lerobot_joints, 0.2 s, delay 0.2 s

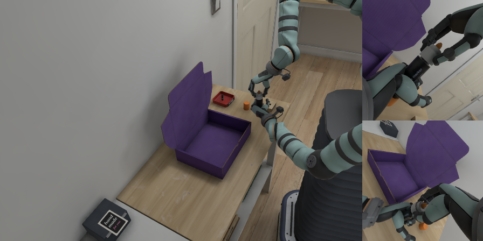R joints 103 48 -126 126 49 -61 141, 405 -126 963, -6 5 -100, 100 8 -5, 21, tips 14 22 104, 18 56 105, 3 55 105. L joints 30 6 -65 65 36 21 77, 397 -179 899, -9 -100 4, -99 9 6, 1, tips 5 -16 104, 16 -30 61, 5 -29 60. Torso joints 343. Base. Camera 345 846 1723, 30 -67 -67, -95 -30 -12
{"right_j1.pos": 103.1, "right_j2.pos": 47.6, "right_j3.pos": -125.6, "right_j4.pos": 125.7, "right_j5.pos": 48.5, "right_j6.pos": -61.0, "right_j7.pos": 141.4, "right_grip.pos": 27, "right_thumb_x.pos": 13.6, "right_thumb_y.pos": 21.7, "right_thumb_z.pos": 104.3, "right_index_x.pos": 18.2, "right_index_y.pos": 56.1, "right_index_z.pos": 105.4, "right_middle_x.pos": 3.1, "right_middle_y.pos": 55.4, "right_middle_z.pos": 105.1, "left_j1.pos": 30.0, "left_j2.pos": 5.8, "left_j3.pos": -65.1, "left_j4.pos": 64.7, "left_j5.pos": 35.8, "left_j6.pos": 21.3, "left_j7.pos": 77.0, "left_grip.pos": 1, "left_thumb_x.pos": 5.0, "left_thumb_y.pos": -16.0, "left_thumb_z.pos": 104.0, "left_index_x.pos": 16.3, "left_index_y.pos": -30.2, "left_index_z.pos": 61.2, "left_middle_x.pos": 4.7, "left_middle_y.pos": -29.1, "left_middle_z.pos": 60.3, "t1.pos": 342.9, "forward.pos": 0.0, "left.pos": 0.0, "turn_left.pos": 0.0}

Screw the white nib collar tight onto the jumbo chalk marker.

{"right_j1.pos": 99.3, "right_j2.pos": 46.7, "right_j3.pos": -120.2, "right_j4.pos": 125.4, "right_j5.pos": 57.7, "right_j6.pos": -72.0, "right_j7.pos": 147.0, "right_grip.pos": 8, "right_thumb_x.pos": 14.9, "right_thumb_y.pos": 36.8, "right_thumb_z.pos": 100.3, "right_index_x.pos": 16.9, "right_index_y.pos": 46.0, "right_index_z.pos": 102.0, "right_middle_x.pos": 3.6, "right_middle_y.pos": 50.5, "right_middle_z.pos": 103.1, "left_j1.pos": 30.0, "left_j2.pos": 5.6, "left_j3.pos": -65.2, "left_j4.pos": 64.3, "left_j5.pos": 35.7, "left_j6.pos": 21.4, "left_j7.pos": 76.8, "left_grip.pos": 4, "left_thumb_x.pos": 5.0, "left_thumb_y.pos": -16.5, "left_thumb_z.pos": 104.1, "left_index_x.pos": 16.5, "left_index_y.pos": -32.3, "left_index_z.pos": 56.0, "left_middle_x.pos": 4.8, "left_middle_y.pos": -32.1, "left_middle_z.pos": 53.1, "t1.pos": 345.2, "forward.pos": -0.1, "left.pos": 0.1, "turn_left.pos": 0.0}
